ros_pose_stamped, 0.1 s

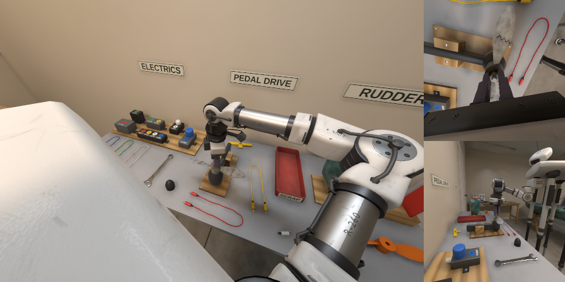R 548 318 152, 0 -1 -100, -68 -74 1, 16. Base. Camera 233 57 602, 57 51 -64, 67 -74 0
pose: {position: {x: 0.5481, y: 0.3183, z: 0.1519}, orientation: {x: 0.931, y: -0.364, z: 0.002, w: 0.006}}
gripper: {position: 0.0161}
base: {forward: 0.0000, left: 0.0000, turn_left: 0.000}

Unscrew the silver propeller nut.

pose: {position: {x: 0.5489, y: 0.3189, z: 0.1521}, orientation: {x: 0.990, y: -0.141, z: -0.001, w: 0.004}}
gripper: {position: 0.0112}
base: {forward: -0.0001, left: -0.0001, turn_left: 0.000}
